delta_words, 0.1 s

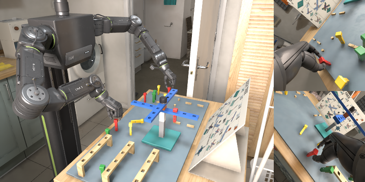R -110 552 876, -1 100 0, 98 0 -17, 15, tips 13 19 104, 13 59 106, 6 36 62, -9 33 56, -18 33 50. L 195 562 1240, 0 100 0, -74 0 67, 13, tips 13 -22 104, 13 -58 105, 5 -37 62, -8 -34 56, -18 -33 50. Base. Camera 1476, -1 43 91, 100 2 0

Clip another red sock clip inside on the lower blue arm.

R down 9 tipaway 0t500500500i500500500m500500500r500500500l500500499 L right 0 close 4t500498500i500504500m500500500r500500499l500500500 B500500500
